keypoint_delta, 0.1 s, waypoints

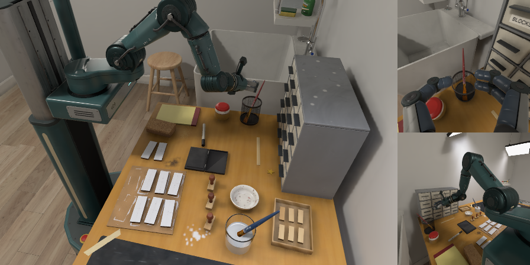R 189 537 890, 62 41 67, 74 0 -68, 30, tips 0 -23 108, 10 21 109, -10 22 109. Camera 746, 0 66 75, 100 0 0

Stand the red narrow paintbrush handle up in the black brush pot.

R485450481494498505502499500i500500500m500500500
